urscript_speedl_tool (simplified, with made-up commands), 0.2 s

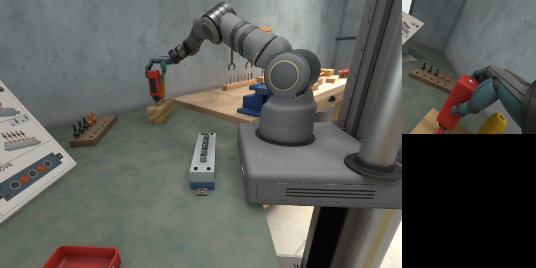R -215 111 901, -40 87 -30, -92 -38 11, 44, tips 14 1 105, 20 62 105, 7 52 111. Base. Camera 1167, -2 39 92, 100 4 0

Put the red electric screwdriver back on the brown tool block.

speedl(in_tool([0.000, 0.000, 0.000, 0.00, 0.00, 0.00]), a=5)
rq_move(109)
set_thumb([0.001, -0.021, -0.001])
set_index([0.000, 0.013, 0.000])
set_middle([0.001, 0.019, 0.001])
set_base([0.000, 0.000, 0.00])
